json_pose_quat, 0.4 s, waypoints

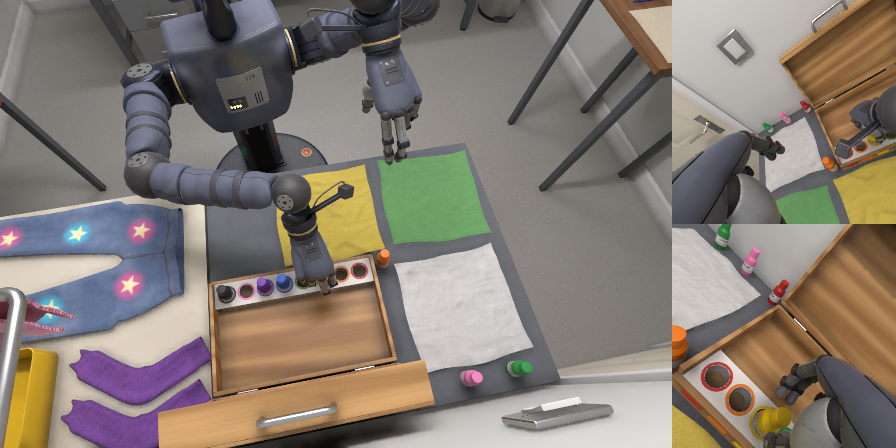R 667 20 78, -3 -1 -100, 100 0 -3, 38, tips 15 20 125, 24 73 125, 6 73 125, -10 40 66, -22 39 59. L 541 189 334, 0 0 -100, -100 0 0, 96, tips 15 12 123, 23 -106 124, 6 -106 125, -11 -40 72, -21 -38 70. Base. Camera 907 -32 863, -39 14 -91, 37 93 -1
{"right": {"position": [0.667, 0.020, 0.078], "rotation": [0.007, -0.709, -0.706, 0.013], "gripper": 0.038, "thumb": [0.015, 0.020, 0.125], "index": [0.024, 0.073, 0.125], "middle": [0.006, 0.073, 0.125], "ring": [-0.010, 0.040, 0.066], "little": [-0.022, 0.039, 0.059]}, "left": {"position": [0.541, 0.189, 0.334], "rotation": [0.000, 0.707, -0.707, 0.000], "gripper": 0.096, "thumb": [0.015, 0.012, 0.123], "index": [0.023, -0.106, 0.124], "middle": [0.006, -0.106, 0.125], "ring": [-0.011, -0.040, 0.072], "little": [-0.021, -0.038, 0.070]}, "base": [0.000, 0.000, 0.000]}

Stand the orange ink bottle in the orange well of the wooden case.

{"right": {"position": [0.667, 0.020, 0.084], "ring": [-0.010, 0.041, 0.066]}, "left": {"position": [0.541, 0.189, 0.333], "gripper": 0.086, "thumb": [0.015, 0.002, 0.124], "index": [0.024, -0.093, 0.125], "middle": [0.006, -0.096, 0.125], "ring": [-0.010, -0.040, 0.066], "little": [-0.021, -0.039, 0.059]}}
